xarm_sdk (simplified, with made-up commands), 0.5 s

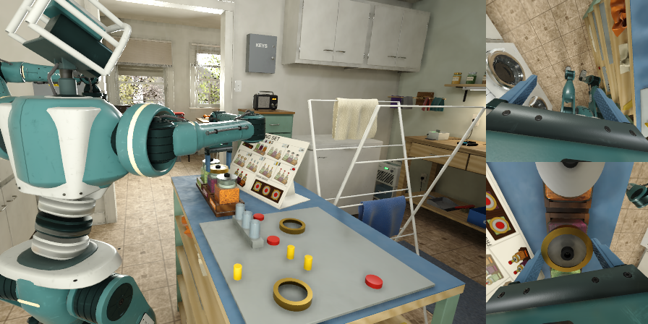R 538 -217 141, 0 0 -100, -76 65 0, 88. L 352 221 288, 0 0 -100, 0 -100 0, 110. Base. Camera -549 -591 469, 94 23 -25, 25 -97 3
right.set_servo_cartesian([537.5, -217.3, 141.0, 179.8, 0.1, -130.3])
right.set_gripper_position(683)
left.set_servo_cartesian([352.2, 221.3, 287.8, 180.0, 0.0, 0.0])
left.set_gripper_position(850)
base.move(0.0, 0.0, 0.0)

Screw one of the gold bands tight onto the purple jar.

right.set_servo_cartesian([538.0, -217.6, 140.8, 180.1, -0.1, -186.4])
right.set_gripper_position(609)
